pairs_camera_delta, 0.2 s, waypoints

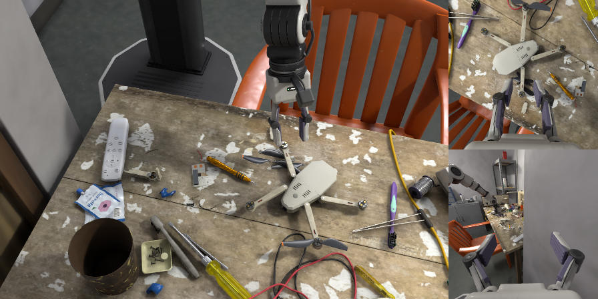R -578 -475 960, 68 61 -40, -73 54 -42, 96. L 129 -29 945, 12 85 52, -98 18 -8, 40. Camera 852, -4 -59 -80

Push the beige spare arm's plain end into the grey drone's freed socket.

R: position x=+0 y=+0 z=+0 rotation rx=+0.0 ry=+0.0 rz=+0.1 | L: position x=-3 y=-23 z=-18 rotation rx=+0.1 ry=+0.0 rz=+0.0 grip=+30
